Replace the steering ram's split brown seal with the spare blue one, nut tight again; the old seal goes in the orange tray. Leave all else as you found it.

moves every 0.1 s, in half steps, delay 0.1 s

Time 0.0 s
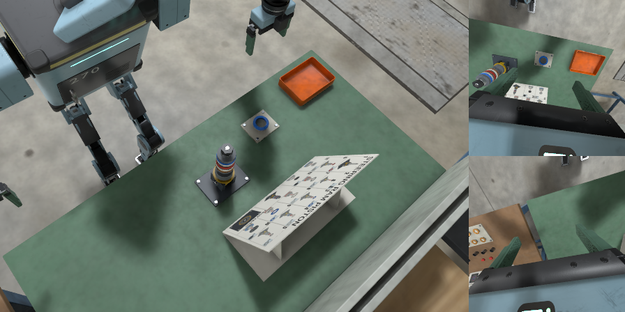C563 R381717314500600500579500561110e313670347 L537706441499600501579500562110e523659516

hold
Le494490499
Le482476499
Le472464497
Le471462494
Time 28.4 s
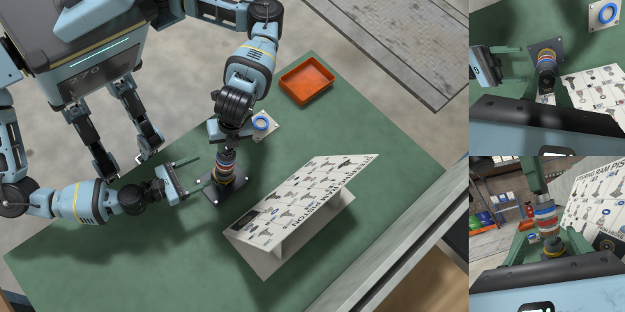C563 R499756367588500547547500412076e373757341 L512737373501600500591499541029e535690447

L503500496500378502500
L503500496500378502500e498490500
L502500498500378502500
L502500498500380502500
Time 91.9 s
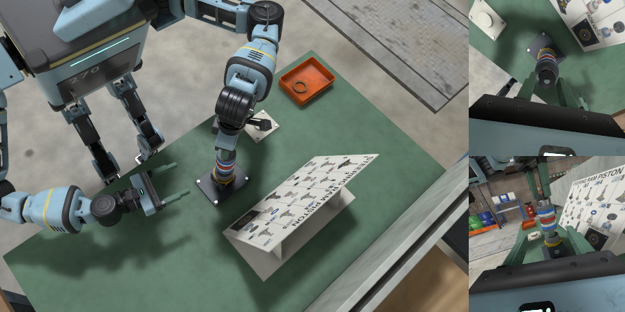C563 R483752357588500547547500412076e357754338 L512738373500600500494500400041e535693446

L500498500502382500500
L500500500500380500500e500490502
L500500500500378500500
L500500500502380502500
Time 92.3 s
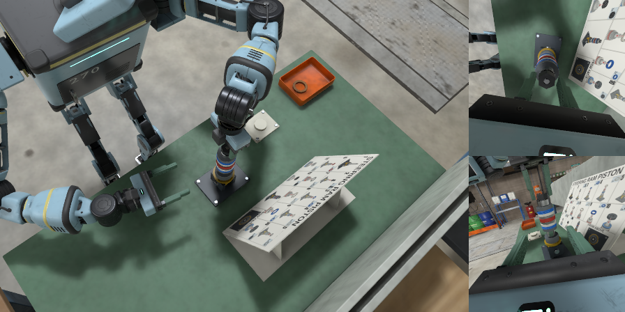C563 R483752358588500547547500412076e357754338 L512738373501600500574500433041e535691447

L500498500502380502500e499490504
L500500500502380502500
L500500500502378500500
L500502500502380500500e498486502
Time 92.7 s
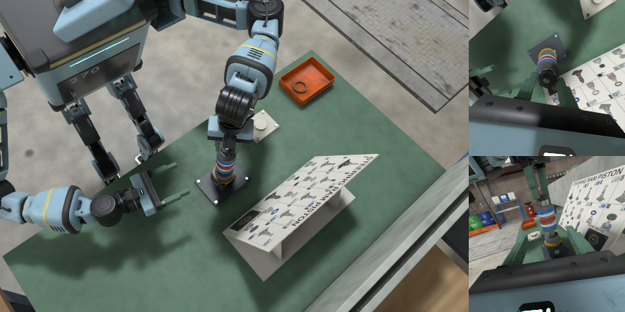C563 R483752357588500547547500412076e357754338 L512738373500600500599500516041e535689447

L500498500500380500500
L498498500500380502500
L500500500502380502500e498492500
L500500500502380502500
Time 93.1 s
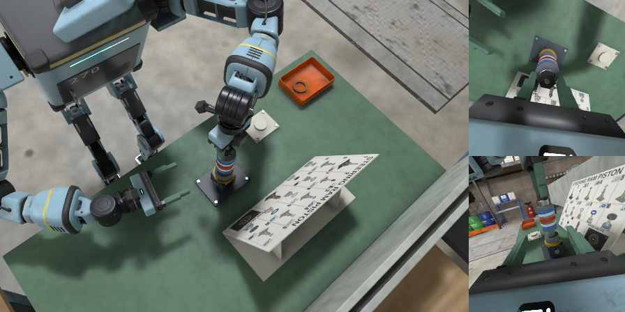C563 R483752358588500547547500412076e357754338 L512738373500600500550500587041e534687447

L500500500500380500500e498486502
L500502500502380500500
L500498500502382502500e496484499
L500498500500388502500
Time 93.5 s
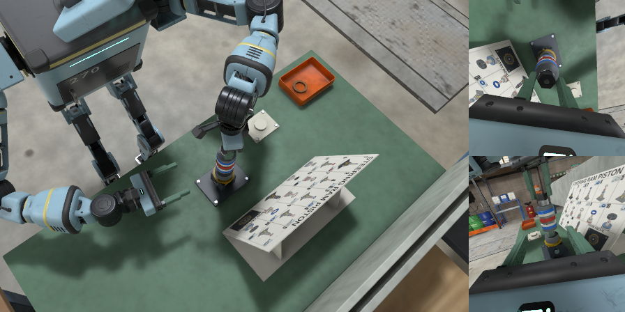C563 R483752358588500547547500412076e357754338 L512738373500600500464500593041e534684447

L500500500500408500500
L500502500500448500500
L500500500500482500500
hold
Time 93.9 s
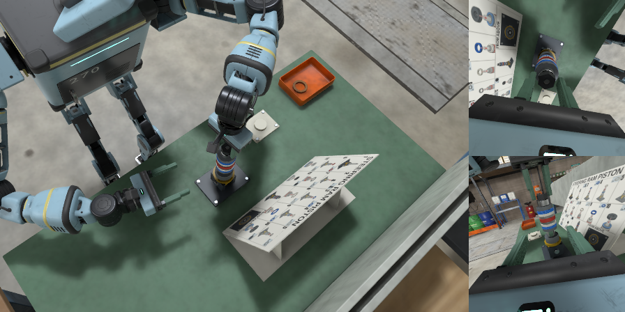C563 R483752357588500547547500412076e357754338 L512738373500600500428500569041e533683448

hold
L500500500500502500460
hold
hold
hold
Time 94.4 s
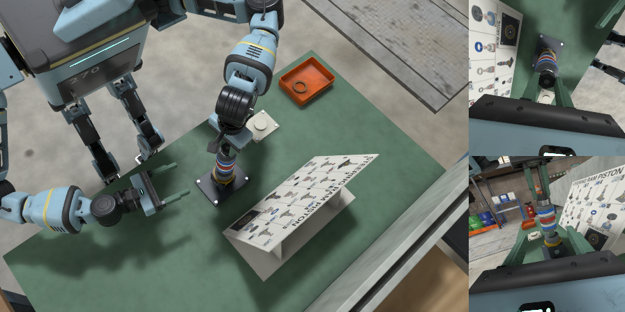C563 R483752357588500547547500412076e357754338 L512738373500600500428500569029e533683448

L500500500500512500500
L500500500500550500500
L500500500500588500500e500504498
L500500500498608500500
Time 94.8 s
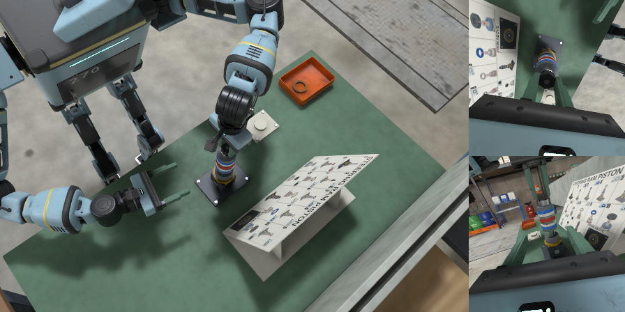C563 R483752357588500547547500412076e357754338 L512738373500600500447500585029e534684448

L500500500498618498500
L500500500498620498500e502512498
L500500500496620499500
L500500500496620499500e502510498
